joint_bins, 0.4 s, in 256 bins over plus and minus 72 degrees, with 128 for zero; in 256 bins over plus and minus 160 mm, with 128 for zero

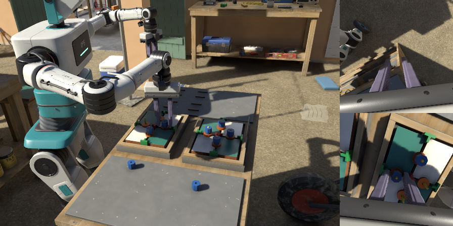R joints 83 35 -83 99 -95 94 157, 468 -147 66, 0 0 -100, -100 8 0, 36. L joints 102 82 -93 113 95 -97 -6, 377 411 126, 0 0 -100, 60 80 0, 29. Torso joints 370. Camera 556 -1146 659, -6 87 -48, 100 4 -4

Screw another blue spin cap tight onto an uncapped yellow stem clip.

128 128 128 128 128 128 109 72 128 128 128 128 128 128 128 58 128
